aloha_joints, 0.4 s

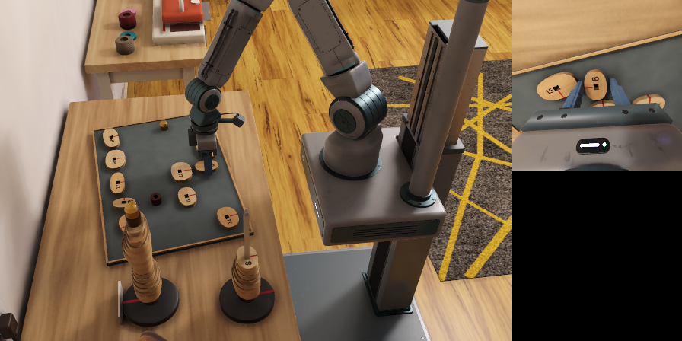R joints 47 32 48 129 -42 36 30, 439 -46 26, 1 0 -100, -3 100 0, 50. Torso joints 497. Base. Camera 438 1070 1014, -9 -73 -67, -99 11 1
[0.827, 0.556, 0.834, 2.253, -0.734, 0.620, 0.528, 0.45, 0.497, 0.000, 0.000, 0.000]

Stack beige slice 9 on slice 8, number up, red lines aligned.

[0.826, 0.557, 0.833, 2.253, -0.735, 0.620, 0.528, 0.33, 0.497, 0.000, 0.000, 0.000]
